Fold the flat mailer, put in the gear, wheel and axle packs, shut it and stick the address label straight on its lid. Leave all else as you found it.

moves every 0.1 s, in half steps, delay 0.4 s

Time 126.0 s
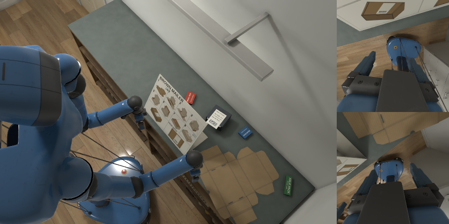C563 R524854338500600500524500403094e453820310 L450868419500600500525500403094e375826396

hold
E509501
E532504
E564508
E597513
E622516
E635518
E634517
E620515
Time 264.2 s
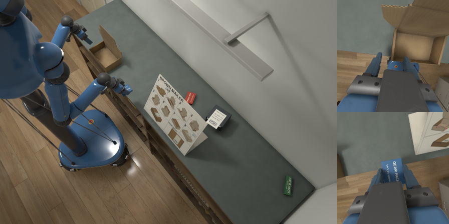C563 R422859473535590526560500420055e342834412 L349859575528594520560500420060e292837503

B497527499
B498524499
B498520500
B499517500
B499513500
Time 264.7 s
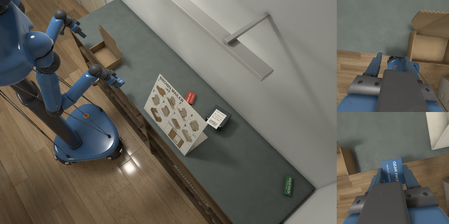C563 R410859486535590526559500419055e329834426 L337859589528594520559500419060e279837517

B499509500
B499505500
hold
hold
hold
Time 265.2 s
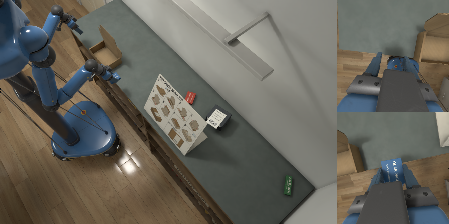C563 R404859492535590526559500419055e324834432 L331859596528594520559500419060e274837524

hold
hold
R496498509
R482494541
R467492578
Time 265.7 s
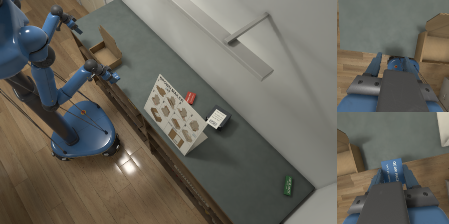C563 R404859492535590526559500419055e323834432 L331858595528594520559500419060e274837524

R461490596500498500500
R460492597
R460492597
R458494596500498500500
R459504595500496500500
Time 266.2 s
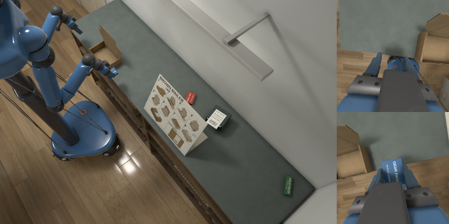C563 R398857507536590526560500420055e333836433 L331858595528594520559500419060e273837524

R461516593
R460528590502496501500
R461536588
R464540588502496501500
R464542588
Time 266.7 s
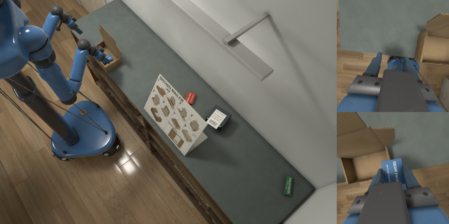C563 R387858534535590526561499421055e346838448 L331858596528594520559500419060e273837524

R464544585500496500500
R468548576
R481570546
R494588515
R501578498
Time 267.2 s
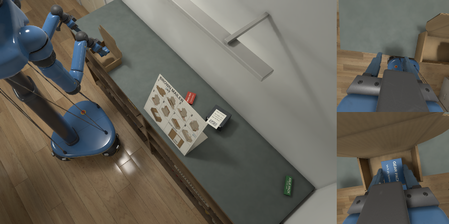C563 R377869558535590527563499422055e348837465 L331858596528594520559500419060e273837524

R504556495502498501510
R502530497
R501510498
hold
hold
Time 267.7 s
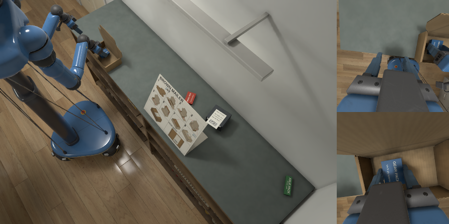C563 R374888565534590528564499423055e347836469 L331858596528594520559500419060e273837524

hold
hold
hold
hold
hold
R500498500
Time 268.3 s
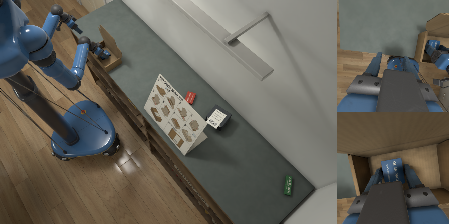C563 R374889564534590528564500423065e347836468 L331859596528594520559500419060e273837524

R501498498
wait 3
R500454500 L530478477499514494506
R501412498 L559458457498528489511
R512404487505496496500 L570450450500532487500
R527416470512492494500 L571452448500532487509
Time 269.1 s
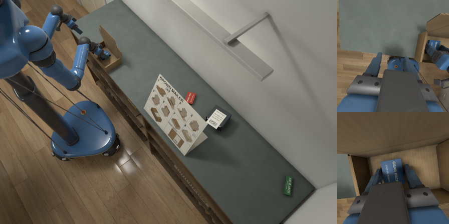C563 R374889564534590528564500423065e347836468 L331858596528594520559500419060e273837524

R543428452517488490500 L571450448500532487500
R553436439521486488500 L569450447500532487506
R555438436522484487500 L569450447497532488500
R557438437524482485500 L571452448497534488506
R557438437524484485500 L570452450498534486500
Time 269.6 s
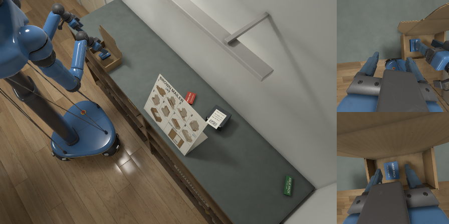C563 R378868560535587535567503426065e347838460 L347847584541591511537495407077e276838531

R557440437522484487500 L569452451498532486504
R557440437524484488500 L570452453498530489500
R557438437525484486500 L572452457498526489500
R555440439524484485500 L580456467499520492500
R555440439522484487500 L584458475499516494500
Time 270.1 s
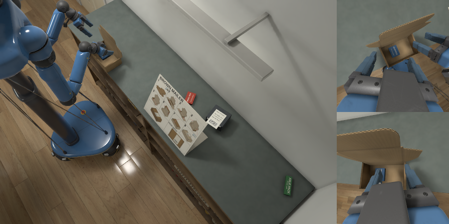C563 R393851542538572558579508439065e340837438 L366834569553585495505491401093e288838540

R555440439522484487500 L586458479499514494500
R555438439524484485500 L586460482499512494500
R546438435522484487500 L589460481499512494500
R534440428521486488500 L589460481499512494500
R521442421518488489500 L587458480499510494500
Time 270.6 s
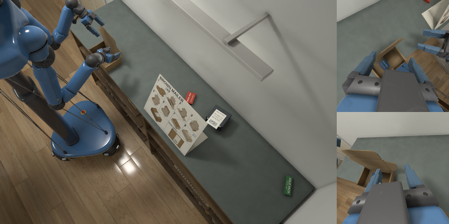C563 R409834525534552578589510455065e328836439 L388821559557581483484491402093e309833548

R511442416517488490500 L587458480499510494500
R505442414516488492500 L586458482499510494500
R502444414516488492500 L586460482500510493500
R503446415516488492500 L586460482500512493500
R505444414516488492500 L588460483501512496500
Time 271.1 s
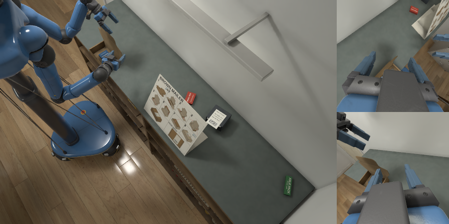C563 R418817504528531591595506469065e333837449 L413810554558578476473491404093e330823551

R505442414516488492500 L588460483501510496500
R504448421515488494500 L580462483499510494500
R503468452510492497500 L548476489
R501488486 L514492498
hold
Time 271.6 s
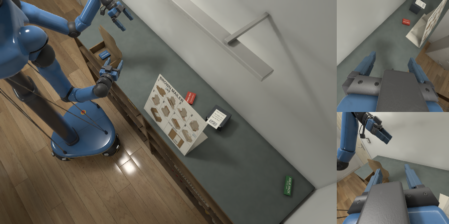C563 R419801480519515597598501480065e349838447 L437799549558575469461492408093e348807552

hold
hold
hold
R504502498 L504500498
L504500498
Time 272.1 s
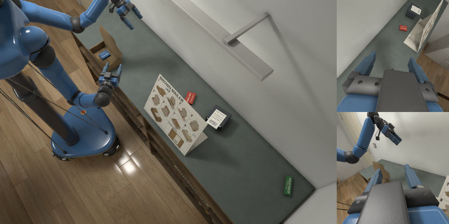C563 R419795471515509598599500485065e354838444 L446795546558574467458493409093e352803552

hold
R499500502
hold
hold
B500498500
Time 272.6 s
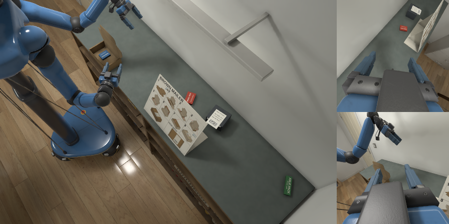C563 R420795471515509598599500485065e354838444 L447795546558574467458493409093e352803552

B501491501
B503482501
B504473502
B505464502
B506457503
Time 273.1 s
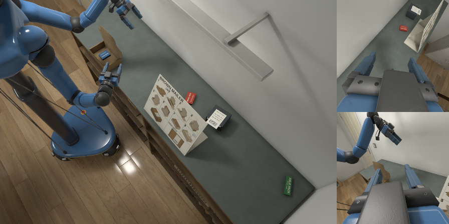C563 R420795471515509598599500485065e355838443 L446795547559574467458493409093e353803551

L505502494 B507451504
B508448504
B508445504
B508444504
B508444504
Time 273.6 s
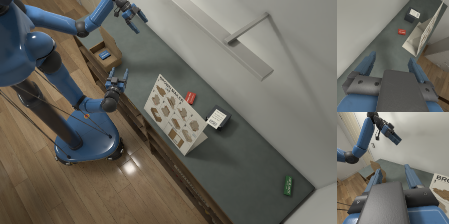C563 R433795459514509599599500486065e370838429 L459795534559574468459493409093e367803537

B509446504
B508449504
B507453504
B506459503
B505467502
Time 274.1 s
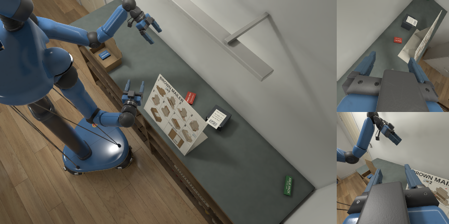C563 R456795439513509599599500487065e394838408 L481795515559574469461493408093e388803516

B503476502
B502484501
B501493501
hold
hold
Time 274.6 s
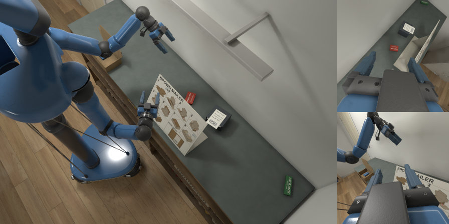C563 R474796423512509599599500488065e409838394 L497795500559574469462493408093e403803502

hold
hold
hold
B500500500
R500504500 L500502500
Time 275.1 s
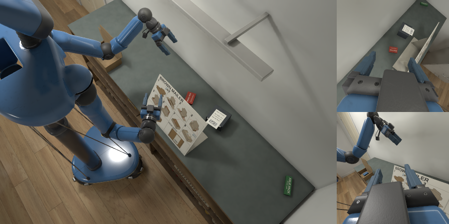C563 R475795423511509599599500489065e411838393 L498795499560574469462493408093e404803501

R497508503e500510500 L497510503e500510500
R496516502e501522498 L497518503e500520500
R500526500e501530498 L499526502e500528500
R501536498e500536500 L501534498e500534500
R501542498e499540502 L503542497e498542499
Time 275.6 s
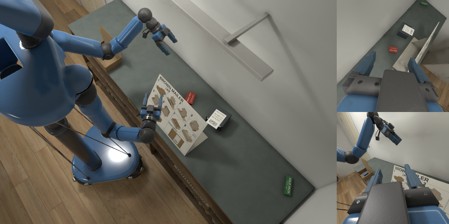C563 R475796422511509599599500489065e410838393 L499796499560574470462493408093e404804501

R501548498e496542502 L501548498e497546497
R500548500e495542503 L499548502e496546499
R499542502e499540502 L499542502e498542499
R499538502e500540500 L497538500e500540500
R500538500e500540500 L498538499e500540500
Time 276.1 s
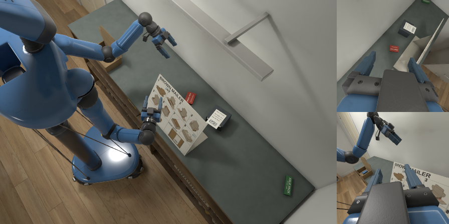C563 R475806423511509599599500489065e410848393 L498805499560574470462493408093e404814500

R498540499e500540500 L501540498e500540500
R498540499e500540500 L501540498e500540500
R500538500e500540500 L500538500e500540500
R500536500e501540498 L499536502e502538501
R500538500e500540500 L499538502e500540500
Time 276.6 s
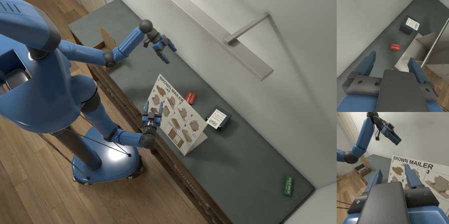C563 R475818423511509599599500489065e409860394 L498818499560574469462493408093e403826500

R500540500e500540500 L500538500e500540500
R500542500e499540502 L500540500e500540500
R500540500e500540500 L498540499e500540500
R498536499e501540498 L498538499e500540500
R497538500e500540500 L500538500e500540500
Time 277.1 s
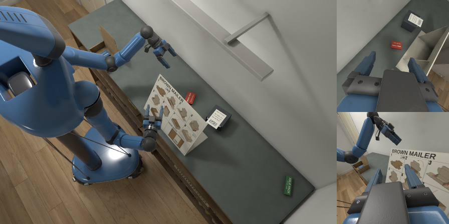C563 R475829423511509599599500489065e410871394 L498829499560574469462493408093e403837500

R499540502e500540500 L500540500e500540500
R500538500e501540498 L500538500e500540500
R500538500e503540500 L500538500e500540500
R500540500e500540500 L500540500e500540500
R500540500e500540500 L500540500e500540500
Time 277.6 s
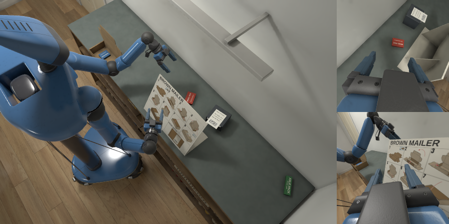C563 R475840423511509599599500489065e409882394 L498840499560574469462493408093e403848500

R500540500e500540500 L500538500e500540500
R500540500e500540500 L500540500e500540500
R500540500e500540500 L498540499e500540500
R498538499e500540500 L498538499e500540500
R498536499e501540498 L500536500e502538501
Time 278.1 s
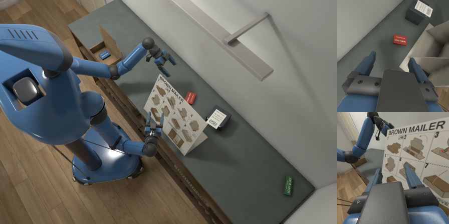C563 R475852423511509599599500489065e410893394 L498851499560574469462493408093e403859500

R500530500e505540497 L500530500e504536501
R500522500e508534496 L499522502e504530501
R500514500e504520498 L500514500e502518501
Re500508500
L498502499
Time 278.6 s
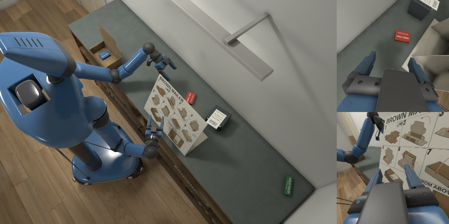C563 R475862423511509599599500489065e410905393 L498862499560574469462493408093e404870501

hold
hold
R500502500
L503502497
L520512475
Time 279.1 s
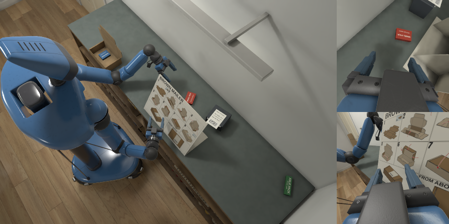C563 R475865423511509599599500489065e411907393 L498864499560574469462493408093e404872501

L543522447
L553528432
L554530430
L554530433
L550526438
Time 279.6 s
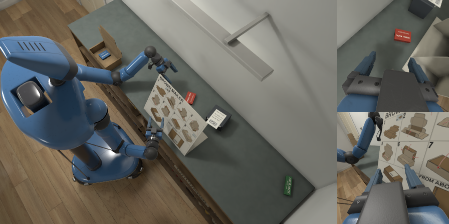C563 R475865423511509599599500489065e411907393 L503867493560574469462492408093e406871497

L530516460
L510504485
hold
hold
hold
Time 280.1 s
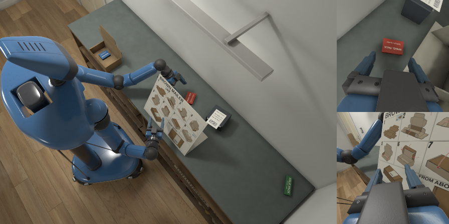C563 R475865423511509599599500489065e411907393 L516874477559574469462493408093e410867488

L528530491501496498500
L554558482503492500500
L551556482
L537540486501496498500
L527532489
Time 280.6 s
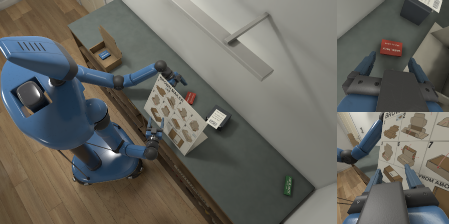C563 R475865423511509599599500489065e411907393 L518877476560574471463493407093e410867487

L520526491
L512514494
hold
hold
L500500500500500500497
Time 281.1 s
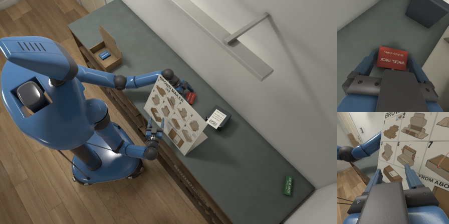C563 R475865423511509599599500489065e411907393 L529889472561574473466494406093e414861484

hold
hold
L500500500500500500497
L499500502500500500497
L499498502500500500497
L500498500500500500497
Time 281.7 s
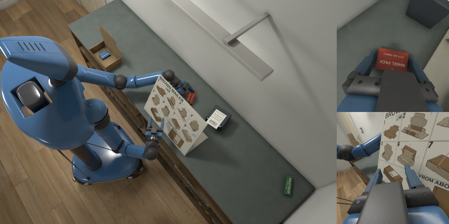C563 R475865423511509599599500489065e411907393 L529889471561574473466494406090e415860484

L500498500500500500497
hold
L500500500500500500497
L500500500500500500497
L500498500500500500497
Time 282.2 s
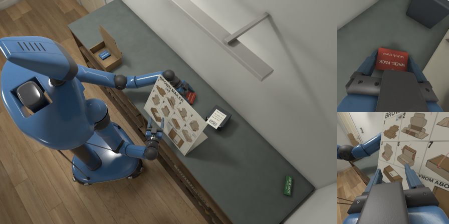C563 R475865423511509599599500489065e411907393 L529889472561574473466494406084e415860484

L498496499
L496482502500500500497
L493468502
L492460504
L493462502
L496476502
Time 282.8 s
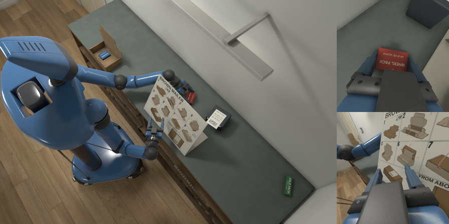C563 R475865423511509599599500489065e411907393 L529888472561574473466494406084e415860484

hold
hold
hold
L500498500
hold
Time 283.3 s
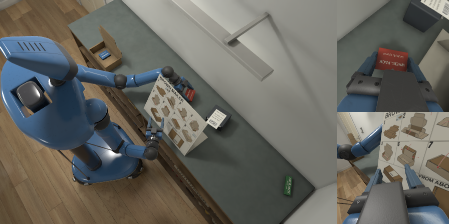C563 R475865423511509599599500489065e411907393 L528881472561574473466494406084e415859485

hold
L499496502
hold
L500498500
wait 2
R515480481500500500497 L502468523
R530460463 L503436547
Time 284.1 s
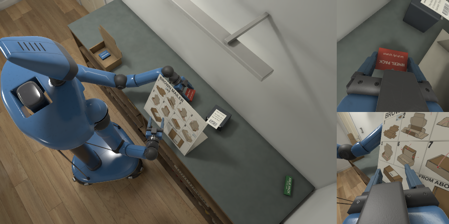C563 R475865423511509599599500489065e411907393 L528880472561574473466494406084e415859485

R535454456 L506422556
R533458460500500500497 L506426553
R519474474 L506426553
R503492493500500500497 L504426549
R499498502 L500424528
L498426506
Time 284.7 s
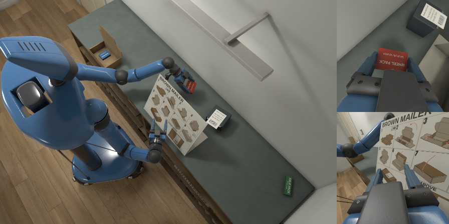C563 R482856414511509599599500489059e424904385 L529865483561574473466494406084e419850491

L499426476
L498426455
L494426447
L493426445
L493426445
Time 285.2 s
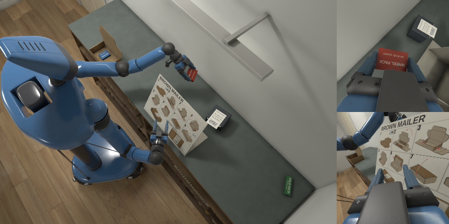C563 R483855413511509599599500489056e425904384 L529844488561574473466494406084e422836494

L495430449
L495458471
L498486490
hold
L500500503498500499500
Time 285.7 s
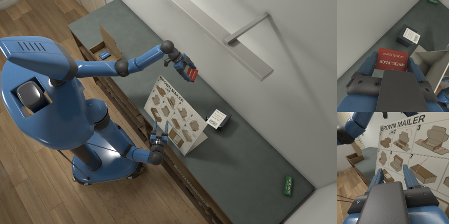C563 R483855413511509599599500489056e425904384 L528824473561574473466494406084e425824486

hold
hold
hold
L500498500
R497500500
